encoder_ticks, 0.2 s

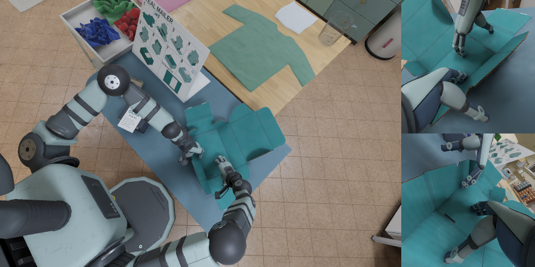R joints 115 16 5 88 -29 -22 -67, 514 -145 868, -8 5 -100, 37 93 1, 81, tips 12 -19 99, 18 97 99, 3 99 99, -10 99 97. L joints 113 8 52 101 38 -4 -10, 441 -19 896, -41 -8 -91, -88 30 37, 81, tips 13 10 103, 18 -89 104, 4 -91 105, -12 -93 102. Torso joints 746. Base. Camera 310 -179 1814, 25 23 -94, 79 -61 6
3356,2234,2107,3053,1723,1801,1281,81,12,-19,99,18,97,99,3,99,99,-10,99,97,3333,2141,2640,3195,2480,2000,1935,81,13,10,103,18,-89,104,4,-91,105,-12,-93,102,746,0,0,2048

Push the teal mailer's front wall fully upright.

3335,2222,2109,3036,1736,1792,1291,81,13,-19,99,18,97,99,4,99,101,-10,99,97,3333,2137,2640,3171,2482,1961,1923,81,12,10,103,18,-89,104,3,-100,104,-13,-91,103,744,0,0,2048
